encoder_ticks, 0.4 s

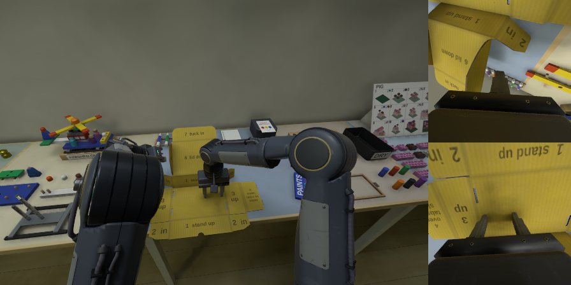R joints -13 42 13 90 -31 61 41, 487 -56 15, 0 0 -100, -1 100 0, 54. L joints -49 49 -74 96 -96 -52 123, 606 138 112, 59 -40 -70, 12 90 -41, 0. Torso joints 346. Base. Camera 59 -10 613, 78 -9 -62, -11 -99 0
1895,2528,2192,3071,1695,2741,2519,54,1489,2605,1210,3145,954,1460,3447,0,346,0,0,2048

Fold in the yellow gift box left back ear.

1896,2540,2185,3088,1687,2714,2529,54,1616,2689,1303,3061,966,1406,3462,0,346,0,0,2048
